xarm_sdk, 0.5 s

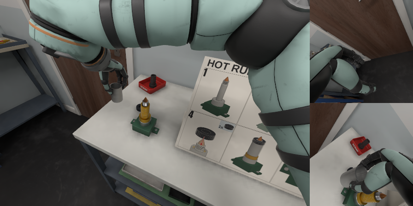R 573 12 153, 0 1 -100, 76 -65 0, 30, tips 13 19 104, 18 62 105, 4 61 105. L 562 341 202, 0 0 -100, -100 0 0, 51, tips 13 -7 105, 18 -71 106, 3 -71 105. Base. Head -14 24. Camera 247 -21 374, 72 -23 -66, -23 -97 8
right.set_servo_cartesian([573.4, 12.4, 152.9, -179.7, -0.2, 49.6])
right.set_gripper_position(317)
right.move_thumb(12.6, 18.8, 104.1)
right.move_index(17.7, 61.7, 105.1)
right.move_middle(3.5, 61.2, 105.0)
left.set_servo_cartesian([562.3, 340.6, 202.3, -179.8, 0.1, -90.1])
left.set_gripper_position(539)
left.move_thumb(12.7, -7.1, 104.6)
left.move_index(17.7, -70.9, 105.7)
left.move_middle(3.2, -70.7, 105.3)
base.move(0.0, 0.0, 0.0)
head.move(-14.2, 24.1)

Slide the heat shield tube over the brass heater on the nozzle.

right.set_servo_cartesian([534.5, -55.3, 212.4, -179.9, 0.0, 37.2])
right.set_gripper_position(159)
right.move_thumb(14.1, 35.3, 99.8)
right.move_index(16.9, 49.8, 102.5)
right.move_middle(3.8, 56.6, 103.4)
left.set_servo_cartesian([562.2, 340.1, 202.5, -179.8, 0.1, -90.1])
left.set_gripper_position(536)
left.move_thumb(12.8, -6.8, 104.6)
left.move_index(18.1, -71.0, 105.7)
left.move_middle(3.2, -70.8, 105.3)
